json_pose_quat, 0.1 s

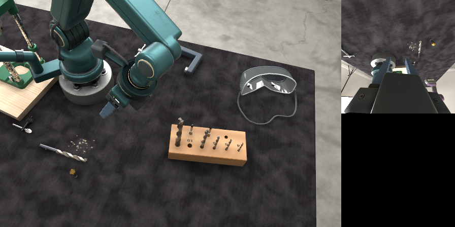R 197 14 136, -40 -26 -88, 43 -90 6, 41. Camera 546 -55 644, -45 29 -84, 49 87 4
{"arm": {"position": [0.197, 0.014, 0.136], "rotation": [0.084, 0.946, 0.209, -0.232], "gripper": 0.041}}

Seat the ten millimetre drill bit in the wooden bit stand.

{"arm": {"position": [0.203, -0.047, 0.107], "rotation": [0.119, 0.904, 0.275, -0.304], "gripper": 0.036}}
